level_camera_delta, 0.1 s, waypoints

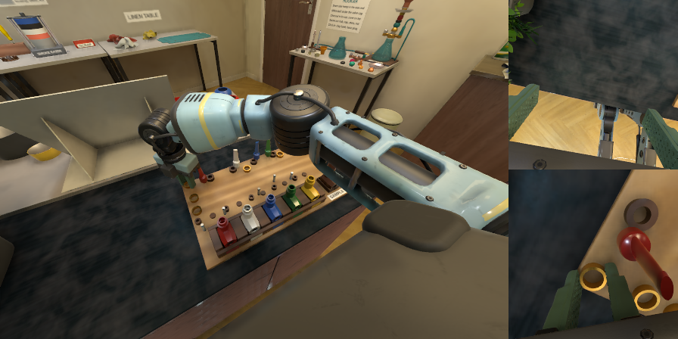R -216 436 335, 0 100 1, 93 0 -36, 25. L -375 200 38, 0 100 0, 88 0 48, 110. Base. Head -29 48. Camera 461, 0 74 67, 100 0 0

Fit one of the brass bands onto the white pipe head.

R500479500500501500475 B500500500 E503500
